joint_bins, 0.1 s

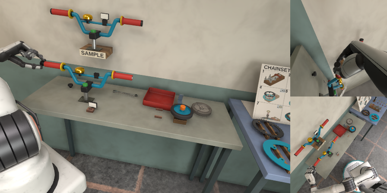R joints -79 51 73 -122 110 50, 458 574 971, 67 -54 -51, 73 34 59, 12, tips 22 43 176, 22 90 178, 9 65 89, -15 61 79, -31 60 72. Torso joints 463. Base. Camera -29 -403 1377, 74 42 -52, 54 -83 10

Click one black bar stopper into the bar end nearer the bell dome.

128 127 131 128 127 130 0 128 128 128 128 128 128 128 128 128 128 128 128 128 128 128 128 128 128 128
